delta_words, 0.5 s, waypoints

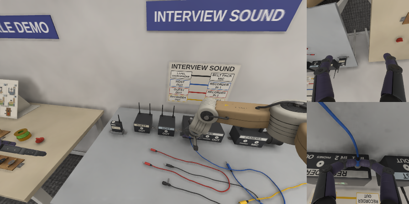R 208 525 461, 8 87 48, -99 1 16, 5, tips 0 -11 130, 0 11 131. L -451 362 264, 13 87 48, -96 0 26, 126, tips 0 75 146, 0 -74 147. Base. Head -5 32. Camera 561, 0 53 85, 100 0 0

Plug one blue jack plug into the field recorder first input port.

R right 4 up 3 away 14 tipaway 0 close 5t500517488i500474480 L away 1 tipaway 0 B500500500
